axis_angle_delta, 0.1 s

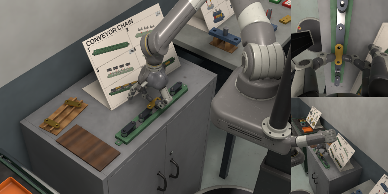R 430 58 58, 0 0 -100, 99 -13 0, 16, tips 0 -23 159, 30 95 177, 0 16 161, -30 95 176. Base. Camera -189 1139 1210, 38 -63 -67, -85 -52 0

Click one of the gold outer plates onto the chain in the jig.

position: 0.1 0.0 -0.2; rotation: -0.33 0.64 -0.69 0.7; gripper: 0.1; thumb: 0.0 0.8 -0.5; index: 0.0 0.0 0.0; middle: 0.0 -1.3 -0.7; ring: 0.0 0.0 0.0
base: 0.0 0.0 0.0
